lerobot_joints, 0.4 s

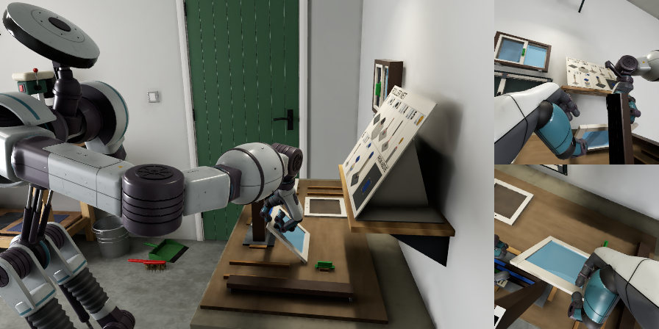R joints 102 23 -89 87 -93 80 -109, 681 82 126, -63 21 -75, 76 -1 -65, 6, tips 25 38 134, 27 72 136, 8 56 79. L joints 17 23 13 112 92 -40 -26, 663 268 137, 49 -73 -47, -73 -5 -68, 52, tips 22 -22 153, 30 -94 155, 6 -95 154. Torso joints 488. Base. Camera 805 -997 653, -17 94 -28, 99 17 -4
{"right_j1.pos": 102.0, "right_j2.pos": 22.8, "right_j3.pos": -88.6, "right_j4.pos": 86.9, "right_j5.pos": -92.5, "right_j6.pos": 80.0, "right_j7.pos": -108.7, "right_grip.pos": 5, "right_thumb_x.pos": 24.5, "right_thumb_y.pos": 38.0, "right_thumb_z.pos": 134.0, "right_index_x.pos": 26.7, "right_index_y.pos": 72.5, "right_index_z.pos": 136.0, "right_middle_x.pos": 8.4, "right_middle_y.pos": 55.5, "right_middle_z.pos": 79.0, "left_j1.pos": 17.3, "left_j2.pos": 22.6, "left_j3.pos": 12.7, "left_j4.pos": 111.7, "left_j5.pos": 92.0, "left_j6.pos": -40.2, "left_j7.pos": -25.6, "left_grip.pos": 44, "left_thumb_x.pos": 21.5, "left_thumb_y.pos": -21.6, "left_thumb_z.pos": 153.3, "left_index_x.pos": 29.9, "left_index_y.pos": -94.0, "left_index_z.pos": 154.6, "left_middle_x.pos": 5.7, "left_middle_y.pos": -94.6, "left_middle_z.pos": 154.5, "t1.pos": 488.2, "forward.pos": 0.0, "left.pos": 0.0, "turn_left.pos": 0.0}

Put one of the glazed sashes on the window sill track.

{"right_j1.pos": 102.1, "right_j2.pos": 21.9, "right_j3.pos": -88.1, "right_j4.pos": 84.7, "right_j5.pos": -89.4, "right_j6.pos": 82.6, "right_j7.pos": -109.8, "right_grip.pos": 0, "right_thumb_x.pos": 25.2, "right_thumb_y.pos": 47.8, "right_thumb_z.pos": 129.6, "right_index_x.pos": 28.8, "right_index_y.pos": 63.5, "right_index_z.pos": 131.8, "right_middle_x.pos": 8.4, "right_middle_y.pos": 55.5, "right_middle_z.pos": 78.9, "left_j1.pos": 17.6, "left_j2.pos": 22.2, "left_j3.pos": 12.0, "left_j4.pos": 111.4, "left_j5.pos": 91.5, "left_j6.pos": -39.8, "left_j7.pos": -25.8, "left_grip.pos": 44, "left_thumb_x.pos": 21.7, "left_thumb_y.pos": -21.4, "left_thumb_z.pos": 153.3, "left_index_x.pos": 30.6, "left_index_y.pos": -94.4, "left_index_z.pos": 154.6, "left_middle_x.pos": 5.7, "left_middle_y.pos": -94.7, "left_middle_z.pos": 154.5, "t1.pos": 488.2, "forward.pos": 0.0, "left.pos": -0.1, "turn_left.pos": 0.0}
